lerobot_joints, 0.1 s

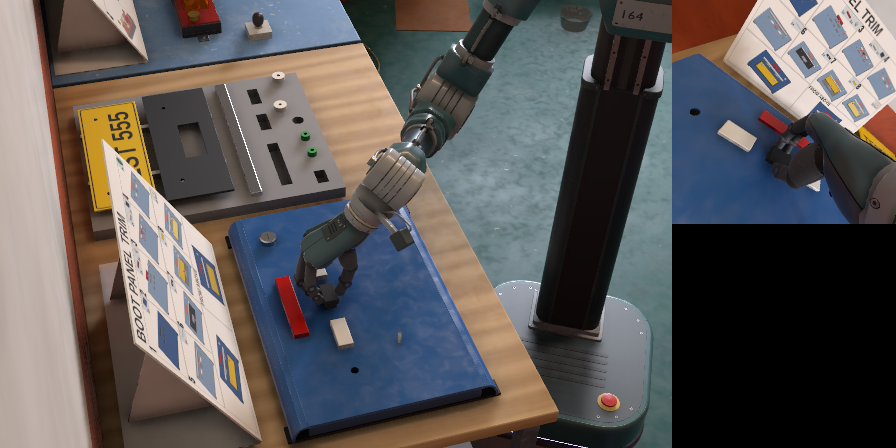R joints 11 23 5 95 -8 -86 53, 518 -406 62, 1 0 -100, 51 -86 0, 20, tips 15 28 125, 23 62 126, 7 62 125, -10 43 56, -22 42 51. Torso joints 759. Base. Camera 1623 -112 1271, -71 -18 -68, -26 97 1
{"j1.pos": 11.1, "j2.pos": 22.9, "j3.pos": 5.0, "j4.pos": 95.3, "j5.pos": -7.9, "j6.pos": -85.8, "j7.pos": 53.2, "grip.pos": 21, "thumb_x.pos": 14.6, "thumb_y.pos": 27.7, "thumb_z.pos": 124.6, "index_x.pos": 23.4, "index_y.pos": 62.3, "index_z.pos": 125.5, "middle_x.pos": 6.6, "middle_y.pos": 62.5, "middle_z.pos": 125.2, "ring_x.pos": -10.3, "ring_y.pos": 42.6, "ring_z.pos": 55.9, "little_x.pos": -22.0, "little_y.pos": 41.7, "little_z.pos": 51.1, "t1.pos": 759.4, "forward.pos": 0.0, "left.pos": 0.0, "turn_left.pos": 0.0}

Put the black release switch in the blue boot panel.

{"j1.pos": 11.0, "j2.pos": 22.9, "j3.pos": 5.0, "j4.pos": 95.0, "j5.pos": -8.0, "j6.pos": -85.4, "j7.pos": 53.3, "grip.pos": 5, "thumb_x.pos": 15.5, "thumb_y.pos": 38.3, "thumb_z.pos": 122.1, "index_x.pos": 22.6, "index_y.pos": 56.5, "index_z.pos": 123.9, "middle_x.pos": 6.1, "middle_y.pos": 57.3, "middle_z.pos": 123.0, "ring_x.pos": -10.5, "ring_y.pos": 42.9, "ring_z.pos": 55.6, "little_x.pos": -21.6, "little_y.pos": 41.7, "little_z.pos": 51.2, "t1.pos": 759.4, "forward.pos": -0.1, "left.pos": 0.1, "turn_left.pos": 0.0}
